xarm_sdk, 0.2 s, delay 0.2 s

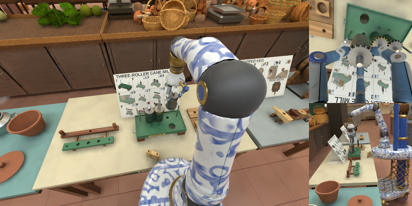R 481 6 262, 1 -1 -100, 22 98 -1, 48, tips 0 -34 146, 27 16 146, -26 14 146. Base. Head -5 48. Camera 19 144 722, 67 -6 -74, -9 -100 0
arm.set_servo_cartesian([481.0, 5.8, 262.4, -179.7, 0.4, 167.3])
arm.set_gripper_position(284)
arm.move_thumb(0.0, -33.9, 145.9)
arm.move_index(27.1, 16.3, 146.3)
arm.move_middle(-26.0, 14.5, 146.0)
base.move(0.0, 0.0, 0.0)
head.move(-5.1, 48.0)

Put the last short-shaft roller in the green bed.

arm.set_servo_cartesian([476.4, 10.3, 191.1, -179.8, 0.2, 167.3])
arm.set_gripper_position(195)
arm.move_thumb(0.0, -2.3, 131.3)
arm.move_index(-11.9, -8.7, 120.3)
arm.move_middle(13.0, -5.5, 120.0)
base.move(0.1, -0.2, 0.0)
